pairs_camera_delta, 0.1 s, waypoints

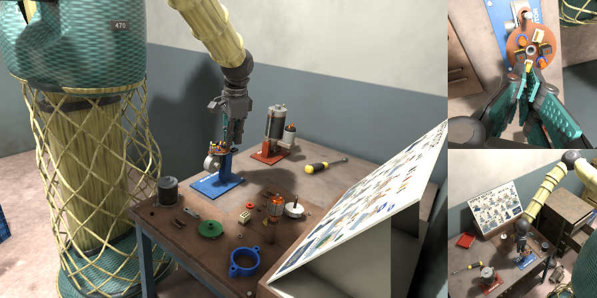R 26 -32 855, -3 82 57, -32 -55 77, 5. Base. Camera 490, 6 -90 -43

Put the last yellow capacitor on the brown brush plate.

position x=+0 y=+5 z=+4 rotation rx=-6.5 ry=-0.8 rz=+1.1 grip=-5 | base forward=+0 left=+0 turn_left=+0.0
